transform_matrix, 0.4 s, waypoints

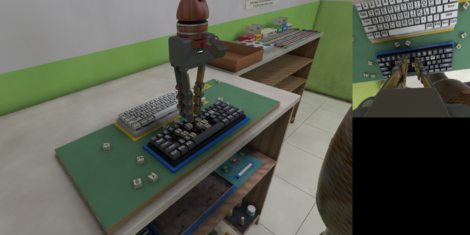R 419 324 88, 0 0 -100, 7 -100 0, 22. Camera 45 594 364, 72 -43 -54, -53 -85 -3
matrix: 0.998 0.066 -0.002 0.419 0.066 -0.998 0.000 0.324 -0.002 0.000 -1.000 0.088; gripper: 0.022

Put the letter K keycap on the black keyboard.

matrix: 0.930 -0.367 -0.001 0.456 -0.367 -0.930 0.000 0.245 -0.001 0.000 -1.000 0.092
